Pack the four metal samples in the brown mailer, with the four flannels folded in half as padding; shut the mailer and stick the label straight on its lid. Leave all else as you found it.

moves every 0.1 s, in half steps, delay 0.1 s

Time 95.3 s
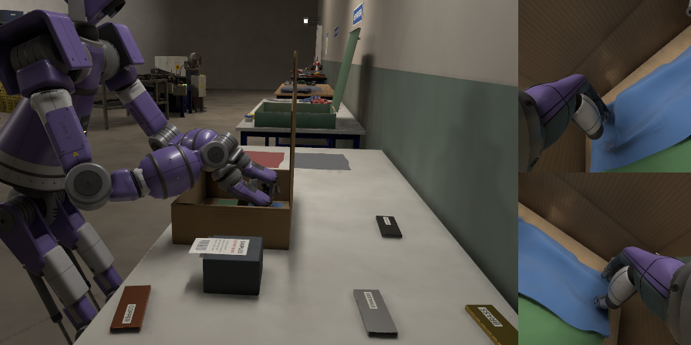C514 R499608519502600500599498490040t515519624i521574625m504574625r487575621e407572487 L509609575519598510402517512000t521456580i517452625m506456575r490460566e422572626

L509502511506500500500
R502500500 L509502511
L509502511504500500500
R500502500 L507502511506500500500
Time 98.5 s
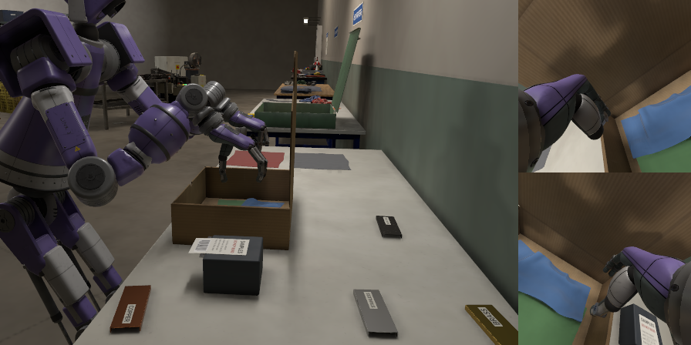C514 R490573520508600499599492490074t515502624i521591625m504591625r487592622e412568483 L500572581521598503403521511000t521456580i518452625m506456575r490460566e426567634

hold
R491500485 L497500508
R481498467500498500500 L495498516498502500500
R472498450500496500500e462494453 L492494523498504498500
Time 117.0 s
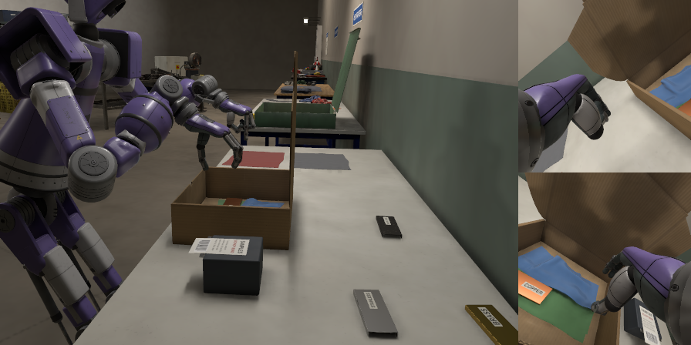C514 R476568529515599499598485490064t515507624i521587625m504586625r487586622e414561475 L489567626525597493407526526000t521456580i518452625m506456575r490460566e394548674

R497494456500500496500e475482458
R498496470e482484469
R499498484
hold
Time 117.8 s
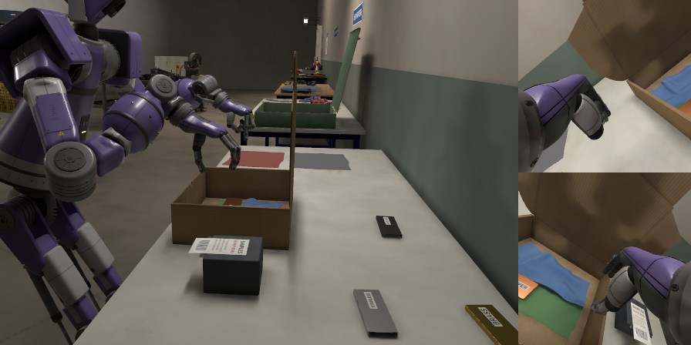C514 R475566519517599498598483490065t515507624i521587625m504586625r487587622e407557464 L489567627525597493407526525000t521456580i518452625m506456575r490460566e393549674

R493496442500504500500 L483508545500480500500
R492496428500504502500 L480510558500476500500
R492496424500506502500 L477510562502472500500
R494494422500506500500 L473512562502472500500
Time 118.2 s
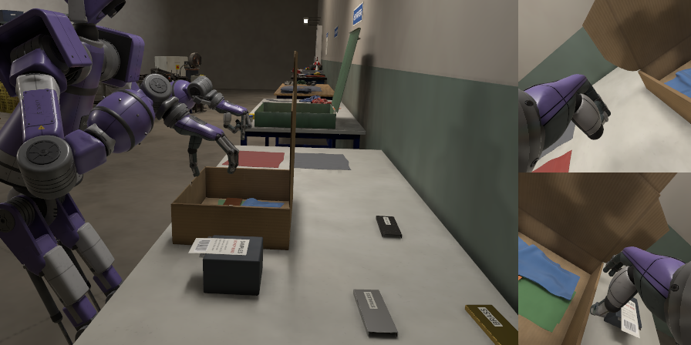C514 R474566506516599498598484487073t515503624i521591625m504591625r487591622e400553457 L485569637526597496404526510000t521456580i518452625m506456575r490460566e387550674

R492494428500506500500 L467516561502472500500
R493496430500506502500e453450458 L460520559500472502500
R493496436500506502500e455448461 L454522554500474502500
R493496440 L450526550502476500500
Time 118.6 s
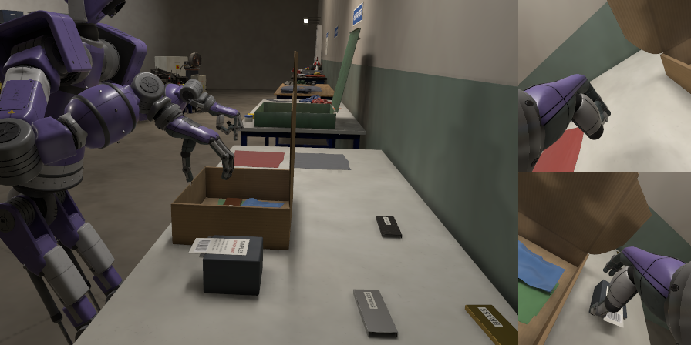C514 R472565490515599497597485483074t515503624i521591625m504591625r487591622e389543447 L478572650526597502404526490000t521456580i518452625m506456575r490460566e375553671

R492498448500504500500 L447528546502478500500
R492498450 L443528545500478500500
R494496452500504500500 L443528543500480500500
R494496452500504502500 L443530541500480502500
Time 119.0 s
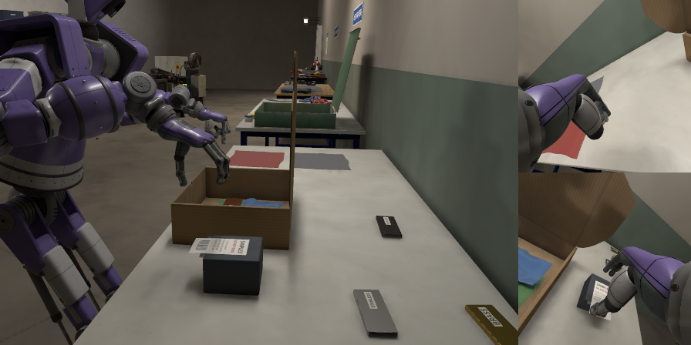C514 R470564478515599497597485480074t515503624i521591625m504591625r487591622e378530440 L464579662525596507408526473000t521456580i518452625m506456575r490460566e357557661

R494496452498504502500 L443528541502480502500
R494496454498504500500 L445528540502480500500
R495496460 L449526536500480500500
R495498464500502500500 L452524534500482500500
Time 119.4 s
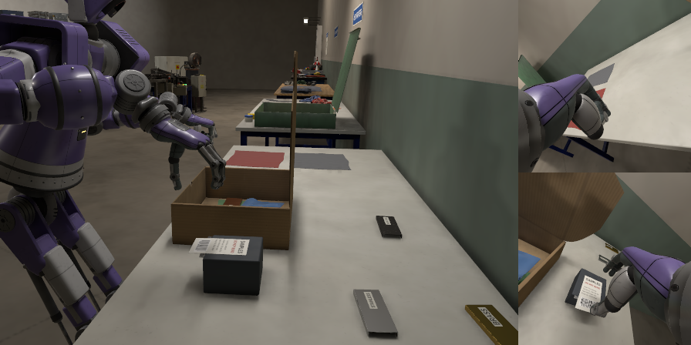C514 R469563468514599496596485478074t515503624i521591625m504591625r487591622e373518437 L452585671524597511413526459000t521456580i518452625m506456575r490460566e345558652

R496498470500502502500 L464518527500488500500
R496498478500502502500 L475512518500492502500
R499500488500502500500 L489508509500494502500
hold
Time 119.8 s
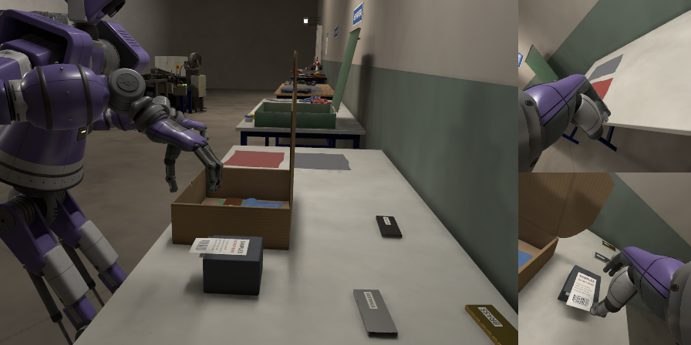C514 R468563463513599496596486476074t515503624i521591625m504591625r487591622e370521437 L446588675523597512415526453000t521456580i518452625m506456575r490460566e341557648

R500500500
L500500500
hold
B500497502
B501492506
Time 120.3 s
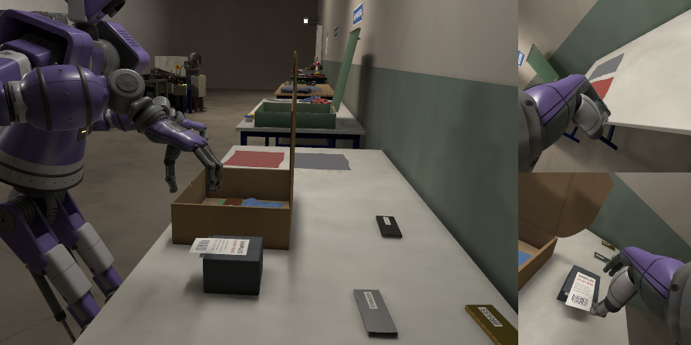C514 R468563463514599496596486476074t515503624i521591625m504591625r487591622e370522437 L446588675522597512416526452000t521456580i518452625m506456575r490460566e341558648

B503486511
B504480516
B504475520
B505472522
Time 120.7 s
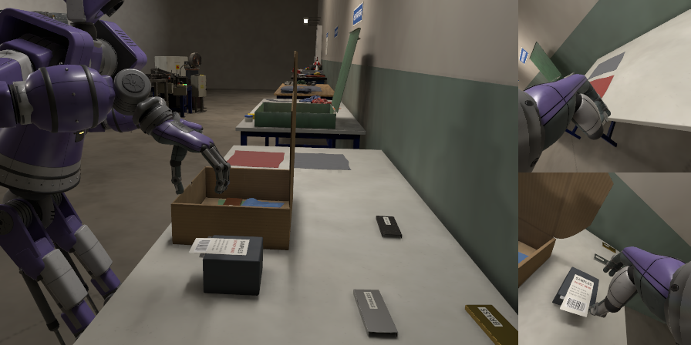C514 R474563460514599497597486481074t515503624i521591625m504591625r487591622e377521429 L441588670522597513418526449000t521456580i518452625m506456575r490460566e337558638

B506469524
B506466527
B506465528
B506465528
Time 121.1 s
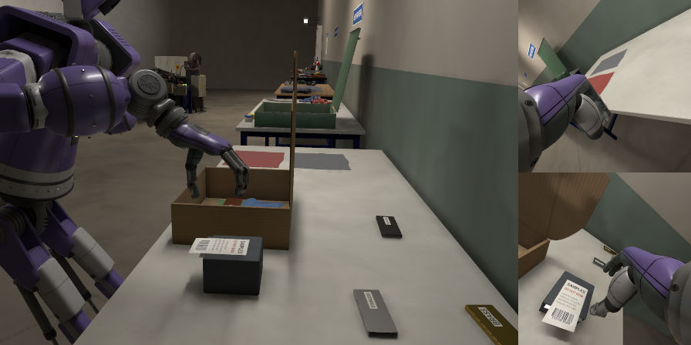C514 R483563454514599498598486488074t515503624i521591625m504591625r487591622e389521416 L434588661521597515422526442000t521456580i518452625m506456575r490460566e333558620

B507466527
B506467526
B505470524
B505474521
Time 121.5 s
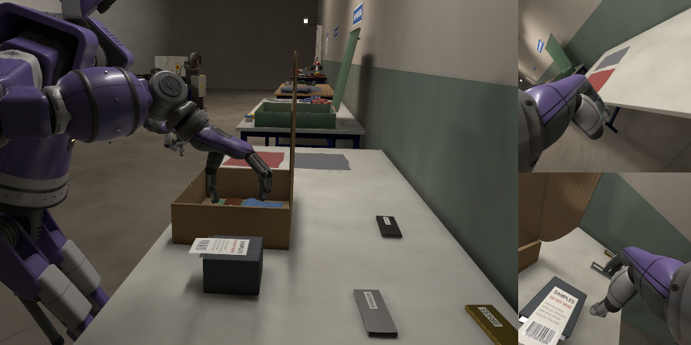C514 R492563449514599499599486495074t515503624i521591625m504591625r487591622e399521406 L428588653520597517427526437000t521456580i518452625m506456575r490460566e331558607

B504477518
B503483514
B502488510
B501494505
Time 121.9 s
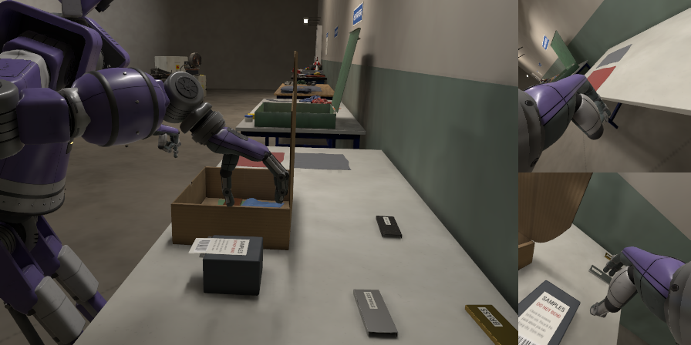C514 R499563446514599500599486501074t515503624i521591625m504591625r487591622e410521397 L424588646519597518430526433000t521456580i518452625m506456575r490460566e329558593

hold
hold
hold
hold
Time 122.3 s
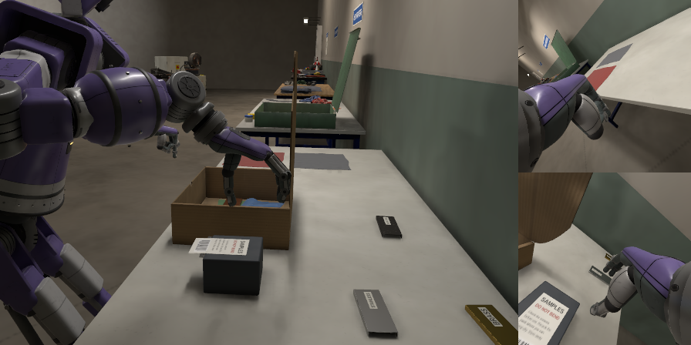C514 R499563446514599500599486501074t515503624i521591625m504591625r487591622e410521397 L424588646519597518430526433000t521456580i518452625m506456575r490460566e329558593

hold
R518500495500500502500
R533498485e526458498
R540496479500502502500e523522510
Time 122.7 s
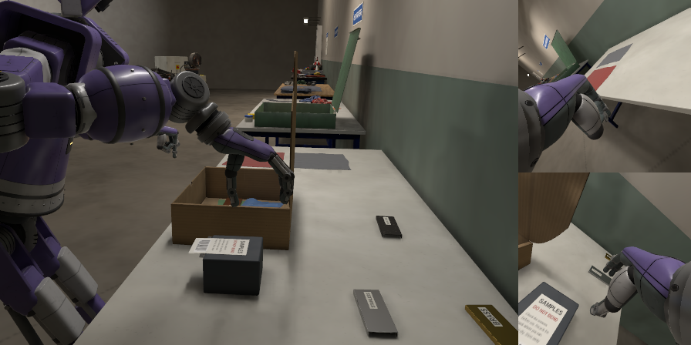C514 R503563445513599500599487501074t515503624i521591625m504591625r487591622e413516396 L424588646519597518430526433000t521456580i518452625m506456575r490460566e329558593

R539498485500502504500e523562518
R539498491500500504500
R545498484500500504500
R558498477500502506500
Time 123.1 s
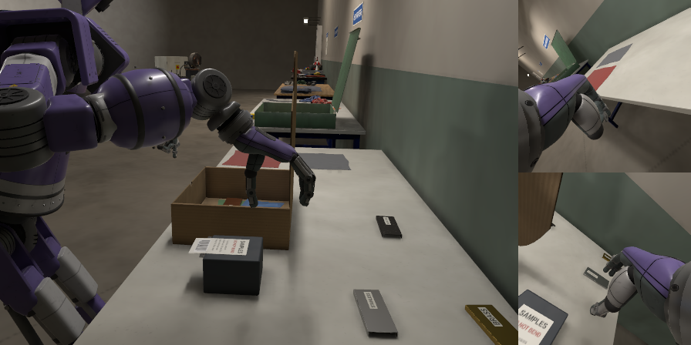C514 R512562441510600500600490500074t515503624i521591625m504591625r487591622e420527400 L424588646519597518430526433000t521456580i518452625m506456575r490460566e329558593

R568498475500502506500
R573498478500502504500
R573498480498502504500
R573498482498502504500
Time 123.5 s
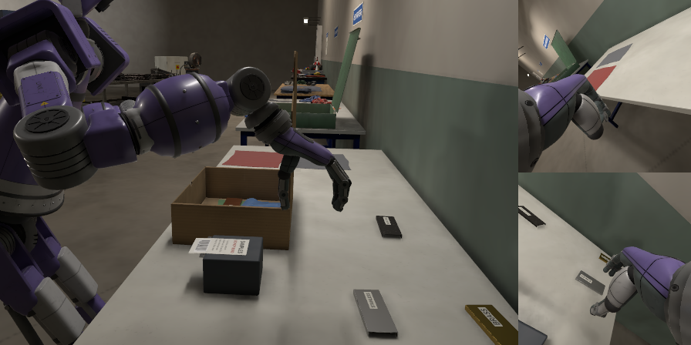C514 R525562437505600500600495499074t515503624i521591625m504591625r487591622e429533406 L424588646518597518430526433000t521456580i518452625m506456575r490460566e329558593

R575498484500502504500
R575500486500502502500
R571500486498502502500
R565500489
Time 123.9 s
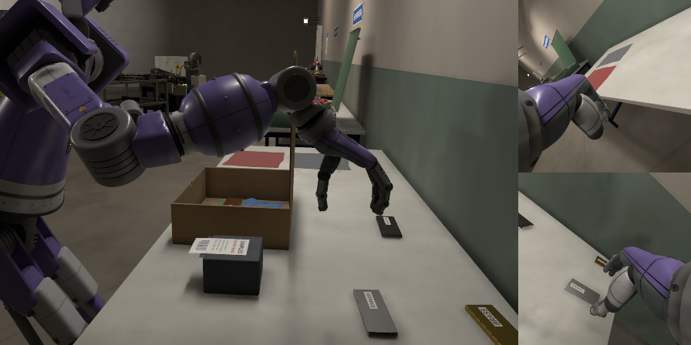C514 R541562434501600501600499498074t515503624i521591625m504591625r487591622e444535417 L424588646518597518430526433000t521456580i518452625m506456575r490460566e329558593

R556500492498502500500
R544500493500502500500
R528500494500502500500
R512500495
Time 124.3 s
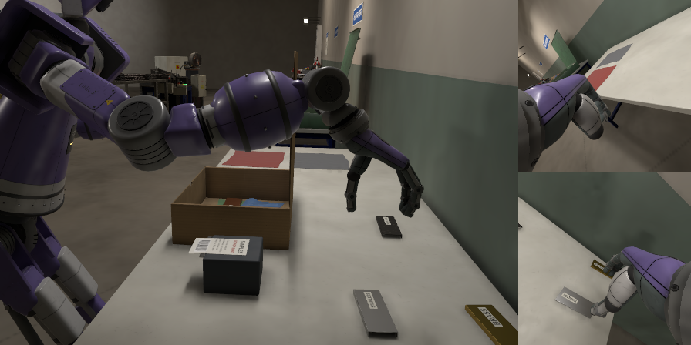C514 R552562432500600500600500497074t515503624i521591625m504591625r487591622e456530428 L424588646518597518430526433000t521456580i518452625m506456575r490460566e329558593

hold
hold
R500502500
R500512500 L500508500
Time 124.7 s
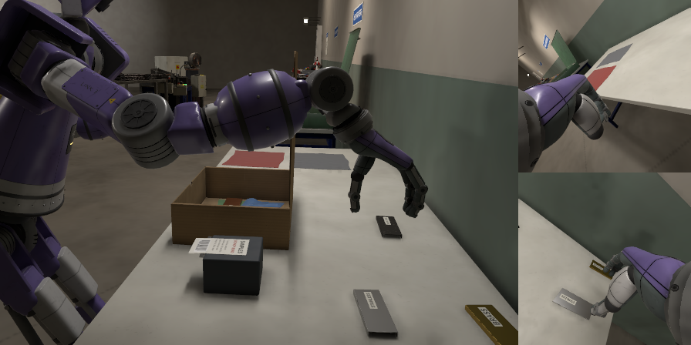C514 R553562432500600500600500497074t515503624i521591625m504591625r487591622e456530428 L424588646519597518430526433000t521456580i518452625m506456575r490460566e329558593

R500526500500500502500e502530502 L498522500500500502500e504520494
R500540500e506552502 L498534500e503534492
R498548500e504562500 L498542498e503540492
R500546498e502558498 L500548500500500500500e503540490
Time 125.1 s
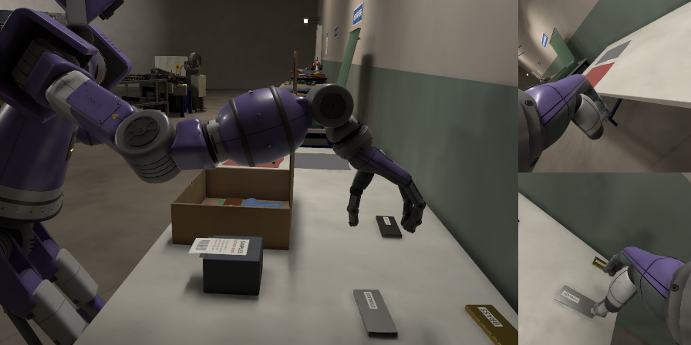C514 R553569432499600500600501497074t515503624i521591625m504591625r487591622e457537429 L423594646517597518430525433000t521456580i518452625m506456575r490460566e330562591

R500548500e502556500 L500548500e503540492
R500540500e504550500 L500540500e502538494
R500538500e504548500 L500538500e502538496
R500532500e504544498 L502534500e502534498
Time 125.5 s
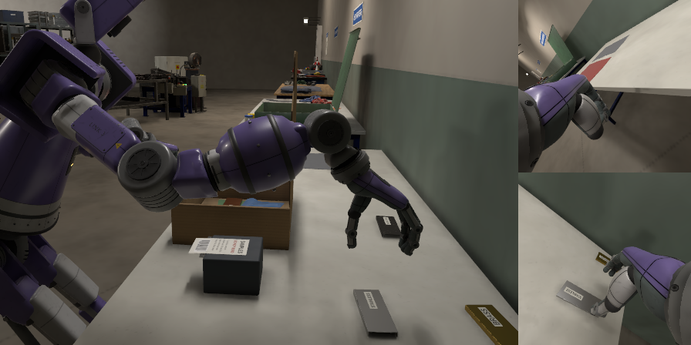C514 R552580432499600500600501497074t515503624i521591625m504591625r487591622e457552428 L423605646517597517430524433000t521456580i518452625m506456575r490460566e330572589

R500532500e504542498 L502536500e502534498
R500536500e504544500 L500538500e502536496
R502536500e504544500 L500536500e502534496
R502536500e502542500 L500536500e500534498
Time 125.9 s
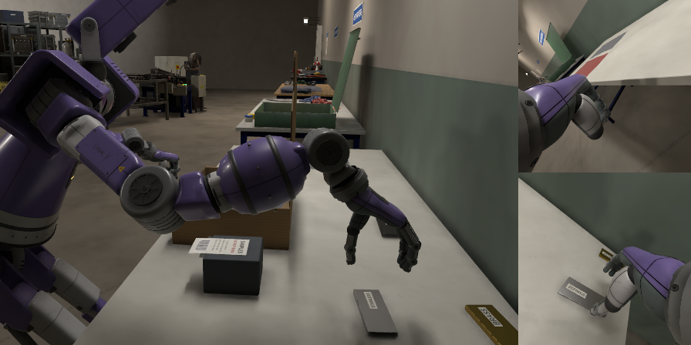C514 R552587432499600500600501497074t515503624i521591625m504591625r487591622e458559428 L423612646517597517430525433000t521456580i518452625m506456575r490460566e331578589

R500538500e502546500 L500538502e502536496
R500538500e502546500 L502540502500500498500e502538496
R500538500e502548502 L502542500e502538494
R500532500e502544502 L502536500e502536496
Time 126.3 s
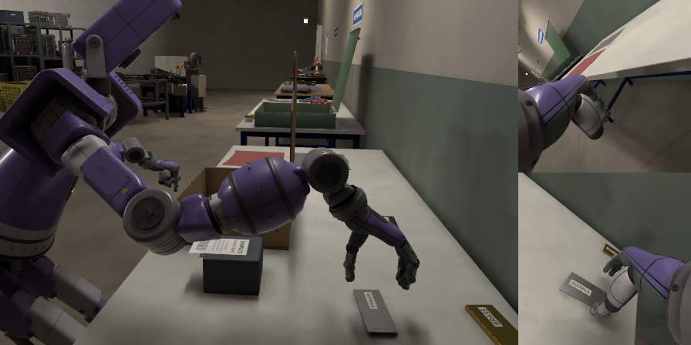C514 R553595432499600500600501497074t515503624i521591625m504591625r487591622e458569428 L424621646518597518430525433000t521456580i518452625m506456575r490460566e331586588

R500522500500500498500e504538500 L502524500e500530500
Re502522500 L500512500e500518500
Le500506498
L500500500
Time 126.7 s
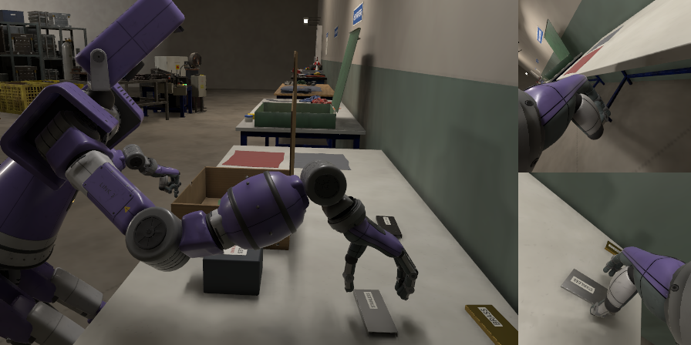C514 R553599432500600500600500497074t515503624i521591625m504591625r487591622e459577428 L424625646518597517430525433000t521456580i518452625m506456575r490460566e331593588

hold
hold
R500510500
R500518502
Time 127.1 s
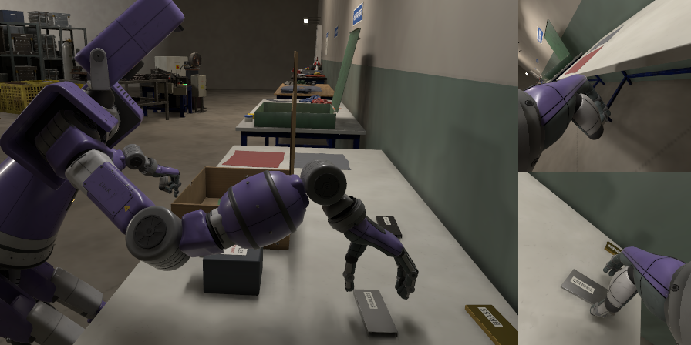C514 R553599432500600500600500497074t515503624i521591625m504591625r487591622e459577428 L424625646518597517430525433000t521456580i518452625m506456575r490460566e331592588

R502526502500500498500
R502532502
R500534500
R500532500
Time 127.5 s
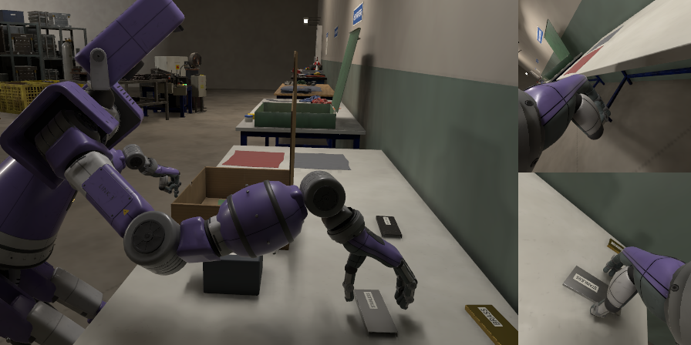C514 R553605432501600500600499497074t515503624i521591625m504591625r487591622e458579429 L424625646518597517430525433000t521456580i518452625m506456575r490460566e331592588

R500526502
R500516502
R500508500
R500504500
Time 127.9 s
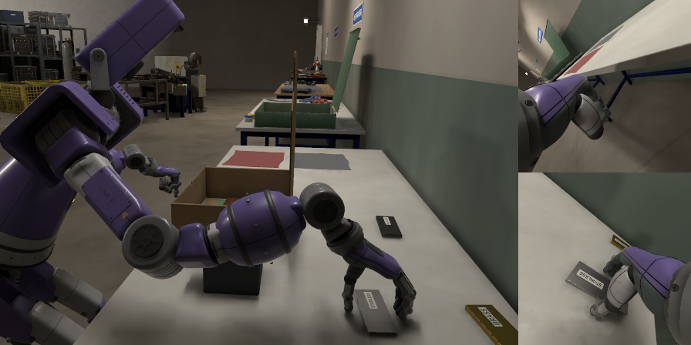C514 R553610432501600500600499497074t515503624i521591625m504591625r487591622e457581429 L424625646518597517430525433000t521456580i518452625m506456575r490460566e331592588

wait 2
Rt500504500i500496500m500497500r500498500
Rt500506500i500494500m500495500r500496500
Rt500506500i500494500r500496500
Rt500505500i500494500m500495500r500495500
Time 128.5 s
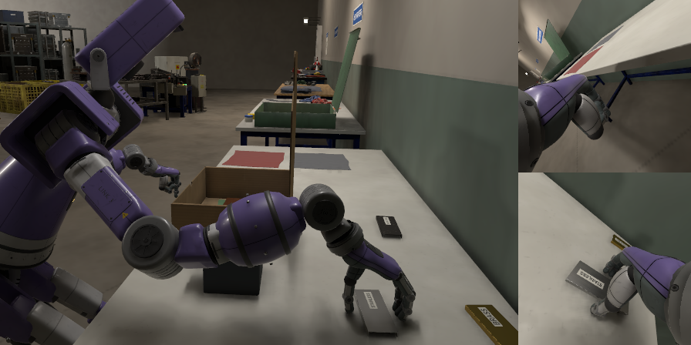C514 R553610432501600500600499497066t515507624i521587625m504587625r487589622e457581429 L424625646518597517430525433000t521456580i518452625m506456575r490460566e331592588

Rt500505500i500494500m500495500r500495500
Rt500505500i500494500m500495500r500495500
Rt500504500i500495500m500495500r500495500
Rt500504500i500495500m500495500r500495500
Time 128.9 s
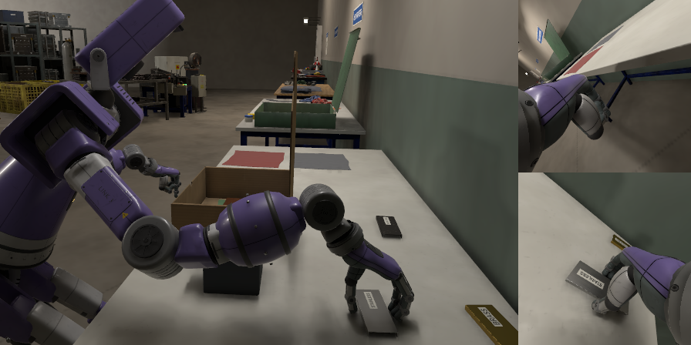C514 R553610432501600500600499497054t515512624i521580625m504582625r487583622e457581429 L424625646518597517430525433000t521456580i518452625m506456575r490460566e331592588

Rt500504500i500495500m500496500r500495500
Rt500504500i500495500m500496500r500495500
Rt500499500i500501500m500496500r500495500
Rm500496500r500495500
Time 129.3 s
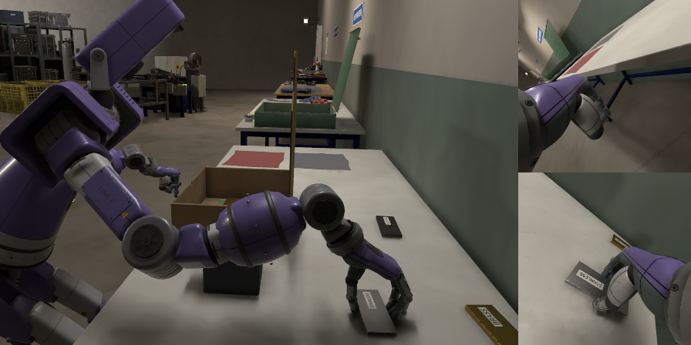C514 R553610432501600500600499497048t515514624i521577625m504577625r487578622e457581429 L424625646518597517430525433000t521456580i518452625m506456575r490460566e331592588

Rt500507500i500496500m500499500r500496500
Rt500517498i500491499m500499500r500498499
Rt501524496i500488498m500497499r500497499
Rt501522496
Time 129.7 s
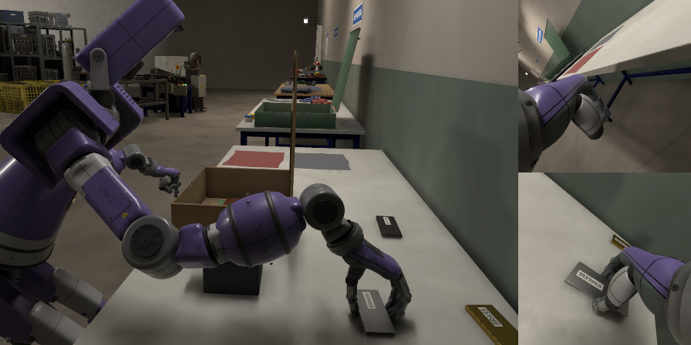C514 R553610432501600500600499497047t516514625i521575625m504576625r487575622e457581429 L424625646518597517430525433000t521456580i518452625m506456575r490460566e331592588

Rt501522496i500488498m500494499r501497500
hold
hold
R498486500r500497499
R496468500
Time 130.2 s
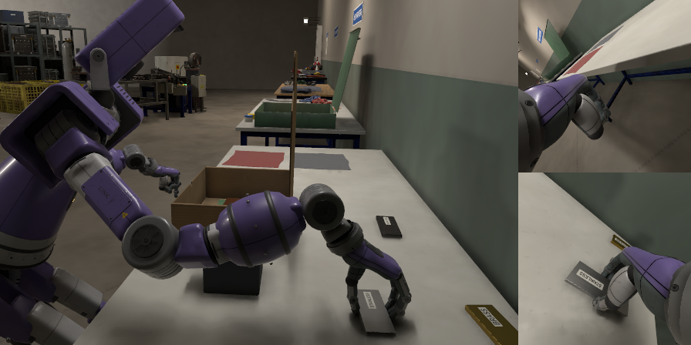C514 R553610432501600500600499497045t516516624i521575625m504576625r488575622e457581429 L424625646518597517430525433000t521456580i518452625m506456575r490460566e331592588

R496448500
R492438501
R484436501
R474442502500500502500
